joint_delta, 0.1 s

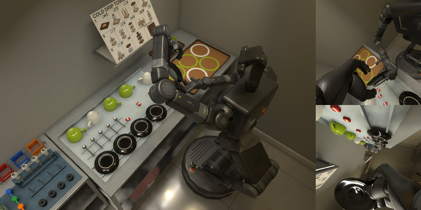R joints 39 24 -64 116 -56 -1 -57, 408 120 227, 43 51 75, -6 84 -53, 0, tips 17 38 124, 22 52 126, 5 51 125, -13 47 121, -28 49 110. L joints -44 144 76 79 145 -88 -50, 438 133 396, 1 12 -99, 12 99 12, 52, tips 15 -14 124, 23 -81 125, 7 -80 125, -10 -40 66, -21 -39 59. Torso joints 245. Base. Camera -204 837 1284, 43 -39 -81, -67 -74 0

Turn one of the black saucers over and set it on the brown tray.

R613566413523546462531500t501533483i497477489m500493496r501498499l500500500 L499501500499500500500501t500500500i500500500m500500500r500500499l500500500 B500500500
